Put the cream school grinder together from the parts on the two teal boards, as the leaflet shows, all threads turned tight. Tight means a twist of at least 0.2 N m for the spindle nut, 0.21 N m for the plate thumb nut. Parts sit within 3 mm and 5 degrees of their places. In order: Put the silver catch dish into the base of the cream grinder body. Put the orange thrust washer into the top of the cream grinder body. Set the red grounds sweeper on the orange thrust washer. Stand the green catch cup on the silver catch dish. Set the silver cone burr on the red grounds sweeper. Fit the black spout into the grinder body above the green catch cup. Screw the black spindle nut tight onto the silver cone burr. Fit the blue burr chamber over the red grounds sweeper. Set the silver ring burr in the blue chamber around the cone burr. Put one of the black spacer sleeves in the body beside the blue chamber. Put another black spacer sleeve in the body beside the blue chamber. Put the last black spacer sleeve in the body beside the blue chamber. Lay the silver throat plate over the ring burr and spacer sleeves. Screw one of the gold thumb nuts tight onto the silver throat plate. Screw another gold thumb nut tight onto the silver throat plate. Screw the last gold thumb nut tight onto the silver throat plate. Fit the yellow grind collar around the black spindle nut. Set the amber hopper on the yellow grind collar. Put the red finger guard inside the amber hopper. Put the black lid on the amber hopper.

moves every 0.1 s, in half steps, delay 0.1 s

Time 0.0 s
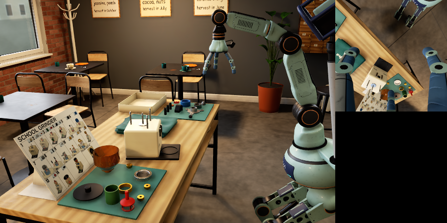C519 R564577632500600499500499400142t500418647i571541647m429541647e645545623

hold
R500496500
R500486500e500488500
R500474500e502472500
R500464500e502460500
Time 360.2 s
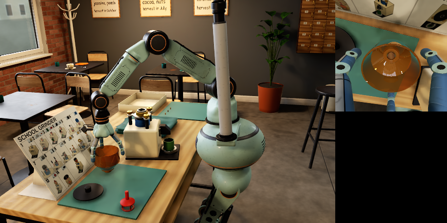C519 R428657571501600499558500582138t500422647i567538647m433538646e490536592

Rt500513500i490494500m511494500
hold
Rt500511500i490494500m510494500
Rt500506500i491495500m508495500
Rt500497501i496498501m504498501
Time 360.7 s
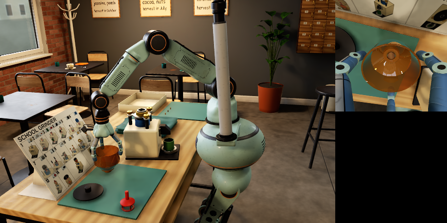C519 R428657571501600499558500582116t500434647i557533647m443533646e490536592

Rt500504502i487493502m513493502
Rt500512502i479488501m522488501
Rt500516501i477487500m523488500
R500502500i478488500
hold
Rm522488500
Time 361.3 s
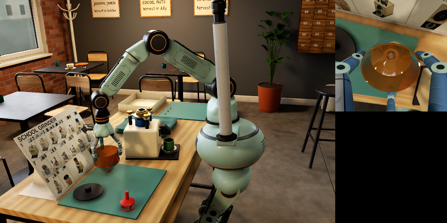C519 R428657571501600499558500582114t500434648i556532647m445531647e490536592

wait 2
R500486500
R500470500
R500450500
R500436500
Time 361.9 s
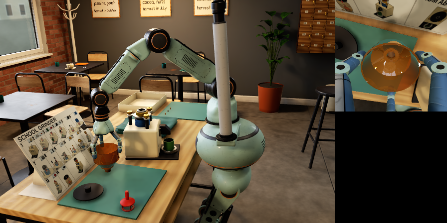C519 R428651571501600499558500582114t500433648i556532647m445531647e493533593

R502418502
R505402507
R510396513
R514394518i478487500m521487500
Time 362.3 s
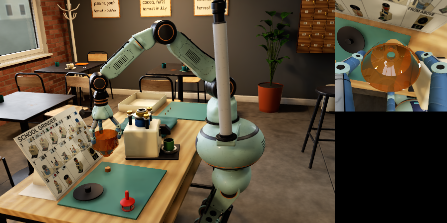C519 R430630573501600499558500582114t500433648i556532647m445531647e501523596

R520398526
R525402533
R532408542
R539414549
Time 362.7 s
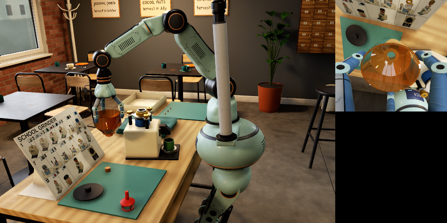C519 R435609580501600499557500582114t500433648i556532647m444531647e513513601

R546426559
R553440568
R558456575i479486500
R561470579
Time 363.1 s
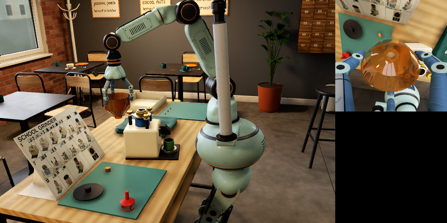C519 R446595594501600499557501582114t500433648i556532647m444531647e528505608

R565482582
R566492584502498500500
R563498580
R556504571
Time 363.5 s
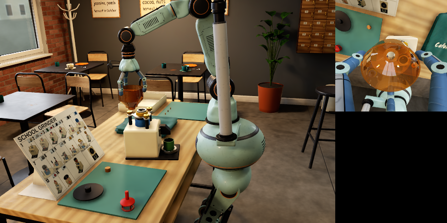C519 R460593612500600499557501582114t500433647i557531647m445531647e543500612

R541506553
R527504535
R514502518
Rm520486499
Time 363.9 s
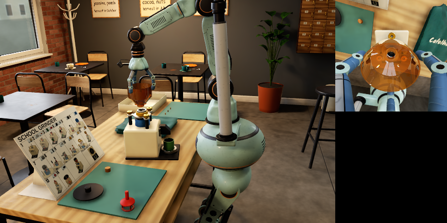C519 R467593621500600499557501582114t500433647i557531647m445531647e548499613

hold
hold
R500514500498500498500
R502526500
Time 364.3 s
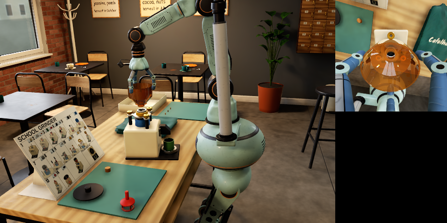C519 R467594621501600499557500582114t500433647i557531647m445530647e548499613

R500528500
R500524500
R500522500
R500520500
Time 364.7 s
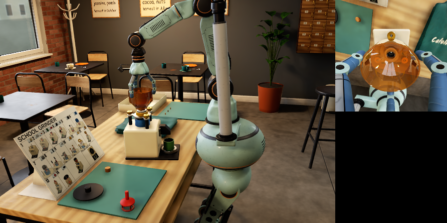C519 R467600621501600498557501582114t500433647i557531647m445530647e545500613

R500512500
hold
R500502500
hold
Rt500511502i484489501m515490501
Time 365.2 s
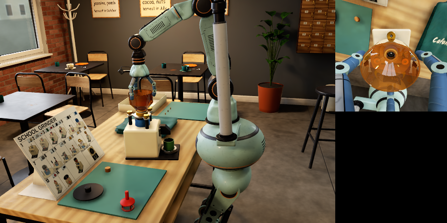C519 R467602621501600498557501582117t500431647i558532647m443531647e544500613

Rt500504501i495496501m505497501
Rt500499500i501501500m499501500
Rt500497500i503502500m497502500
Rt500495500i504503500m496502500
Rt500493500i507505500m492505500
Rt500496500i505504500m494505500
Rt500499499
hold
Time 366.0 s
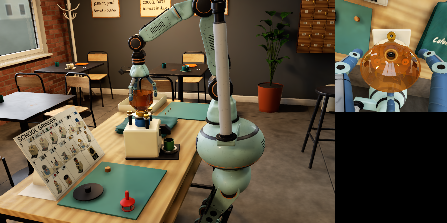C519 R467602621501600498557501582132t500424647i564536647m436535647e544500613

hold
R500498500t500501500
R500486500
R500472500t500508500i496498499m504498499
R500458498t500513500i490495499m510495499
